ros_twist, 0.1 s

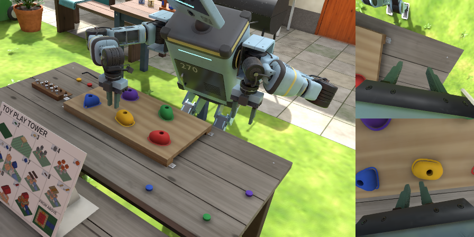R 559 -155 910, 0 0 -100, -1 100 0, 24. L 380 336 955, 0 0 -100, 0 100 0, 62. Base. Camera 1549 665 1684, -75 -39 -54, -51 85 9

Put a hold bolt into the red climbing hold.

right_twist: {linear: {x: -0.012, y: -0.282, z: -0.001}, angular: {x: 0.00, y: 0.06, z: -0.08}}
right_gripper: {position: 0.024}
left_twist: {linear: {x: 0.000, y: 0.000, z: 0.000}, angular: {x: 0.00, y: 0.00, z: 0.00}}
left_gripper: {position: 0.062}
cmd_vel: {linear: {x: 0.000, y: 0.000}, angular: {z: 0.00}}
